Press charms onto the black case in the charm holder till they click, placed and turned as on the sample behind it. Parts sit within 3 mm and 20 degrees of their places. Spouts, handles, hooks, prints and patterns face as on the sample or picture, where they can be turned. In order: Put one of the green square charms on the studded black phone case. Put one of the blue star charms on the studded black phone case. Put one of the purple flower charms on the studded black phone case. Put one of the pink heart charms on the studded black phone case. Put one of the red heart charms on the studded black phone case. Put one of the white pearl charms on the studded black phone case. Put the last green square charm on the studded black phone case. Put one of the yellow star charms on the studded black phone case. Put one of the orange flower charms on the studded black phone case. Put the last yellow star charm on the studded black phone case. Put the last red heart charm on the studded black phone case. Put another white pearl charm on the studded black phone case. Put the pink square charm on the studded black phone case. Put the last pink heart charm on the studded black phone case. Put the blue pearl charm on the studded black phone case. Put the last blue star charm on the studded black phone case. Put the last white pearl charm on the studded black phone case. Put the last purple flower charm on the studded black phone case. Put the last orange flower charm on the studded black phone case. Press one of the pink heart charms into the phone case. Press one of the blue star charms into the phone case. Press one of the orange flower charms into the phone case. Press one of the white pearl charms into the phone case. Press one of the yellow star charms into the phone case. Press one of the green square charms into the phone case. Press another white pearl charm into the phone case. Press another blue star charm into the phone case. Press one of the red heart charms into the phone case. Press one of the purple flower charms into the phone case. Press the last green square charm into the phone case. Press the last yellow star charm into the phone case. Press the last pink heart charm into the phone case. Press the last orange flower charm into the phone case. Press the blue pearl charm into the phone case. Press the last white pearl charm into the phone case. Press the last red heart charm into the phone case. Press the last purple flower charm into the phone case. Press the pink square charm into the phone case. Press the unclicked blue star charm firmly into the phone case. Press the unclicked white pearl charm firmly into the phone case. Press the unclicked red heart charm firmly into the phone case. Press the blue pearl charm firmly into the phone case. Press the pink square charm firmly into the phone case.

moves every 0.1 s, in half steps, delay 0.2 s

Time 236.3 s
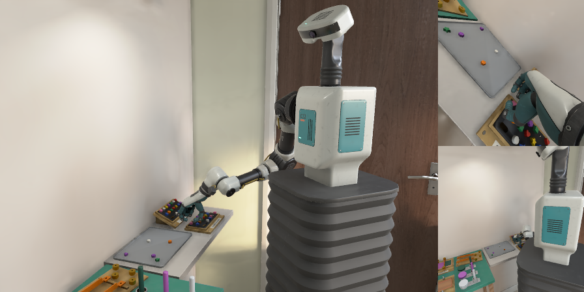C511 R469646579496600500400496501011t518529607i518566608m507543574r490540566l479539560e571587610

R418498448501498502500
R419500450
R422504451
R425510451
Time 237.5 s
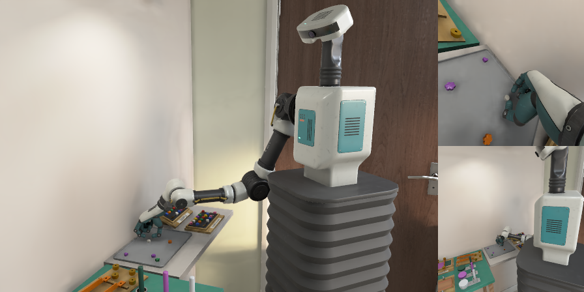C511 R432652556497600500400497498011t518529607i518566608m507543574r490540566l479539560e537602567

R502498499
hold
R502496499500498500500
hold
hold
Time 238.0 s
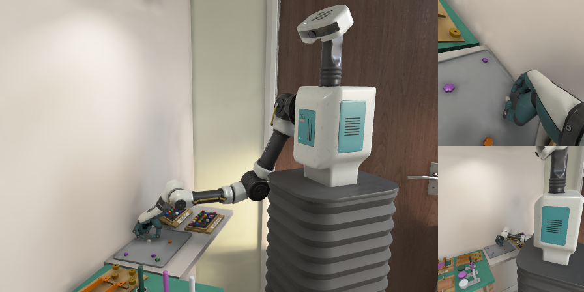C511 R431653556496600500400496498011t518529607i518566608m507543574r490540566l479539560e536601566

hold
hold
hold
R504496498
R504496500
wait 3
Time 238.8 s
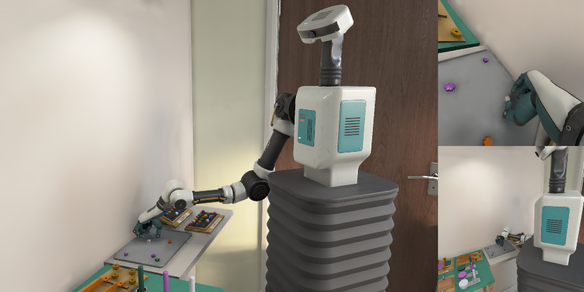C511 R431653556496600500400496498011t518529607i518566608m507543574r490540566l479539560e537601567

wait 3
R503502496
R503506496499502503500
R503510496
R504508498500500500500
R504504498
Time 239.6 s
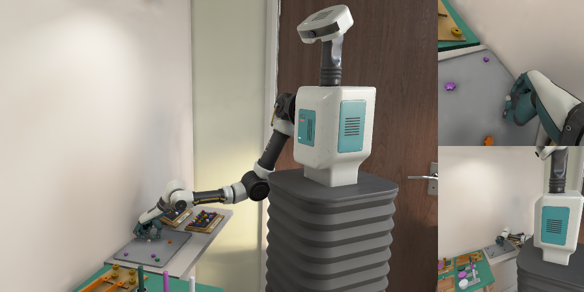C511 R431654556496600500400496498011t518529607i518566608m507543574r490540566l479539560e537602567

R504500498
hold
R502498499
hold
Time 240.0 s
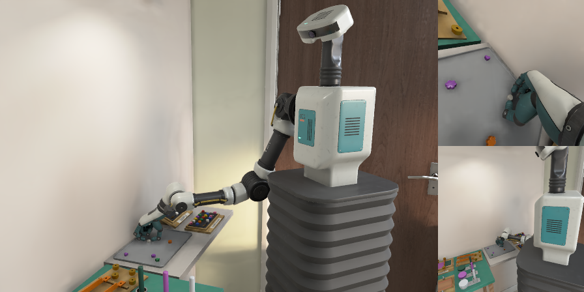C511 R432655556496600500400496498011t518529607i518566608m507543574r490540566l479539560e537602566

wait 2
R501498497t499505500i500495500
R501500497
hold
R502498499t500502500i500495500
Ri501495500
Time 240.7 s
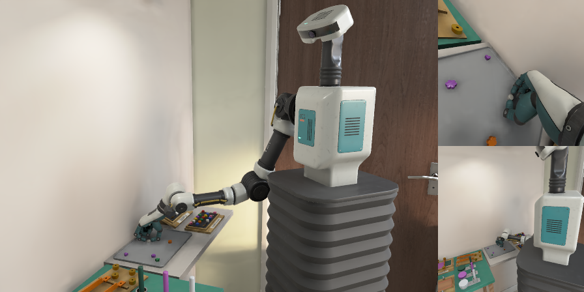C511 R432656555496600500400496498006t517532607i518562608m507543574r490540566l479539560e537602566

Rt501499500i501495500
Rt500499499i500499499m500500499l500500499
Rm500500497r500500498l500500498
Rt500503499i500498499l500500497
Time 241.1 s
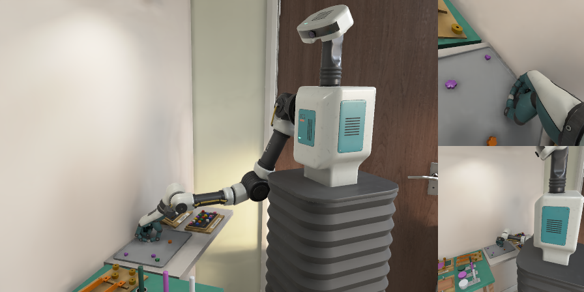C511 R431656555496600500400496498003t517533607i518558608m507543574r490540566l479539560e537602566

R502494499m500500497r500500497
R502490499m500500498
R502484499r499501498
R502478499m500500499l500501499
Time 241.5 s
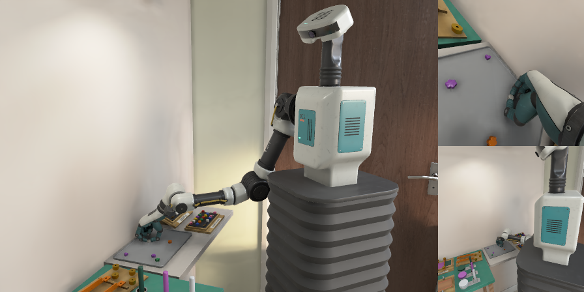C511 R432656556496600500400496498003t517533606i518558608m507543571r491540563l479539557e537602566

R505474502500498500500
R511472508500492500500
R523472522500484500500
R534470539500476500500
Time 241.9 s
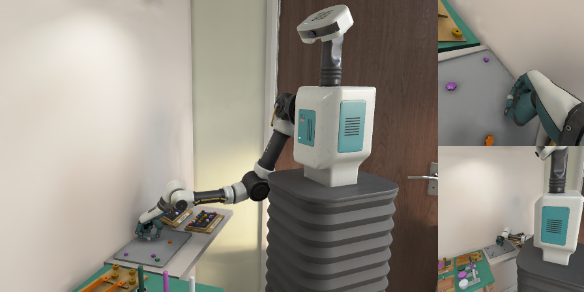C511 R432652556496600500400496498002t517533607i518558608m507543570r490541562l478540556e537602567

R549472554500472500500
R561474565500470500500
R569478570500470500500
R567482571500468500500
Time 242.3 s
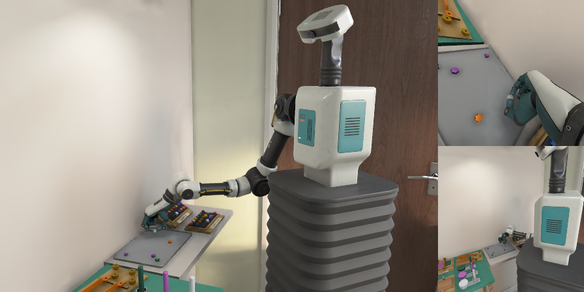C511 R438647563496600499402496483002t517533607i518558608m507543570r490541562l478540556e543600581

R560488563500468500500
R549494551499468498500
R538496539499472498500
R527498529500476500500
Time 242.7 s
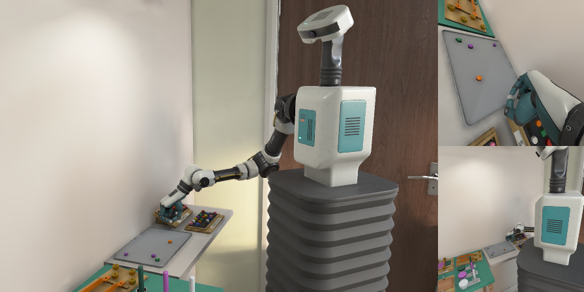C511 R451644578496600499408496461002t517533607i518558608m507543570r490541562l478540556e552587609

R518498518500480500500
R511498508500486500500
R505496504
R503498501499498498500
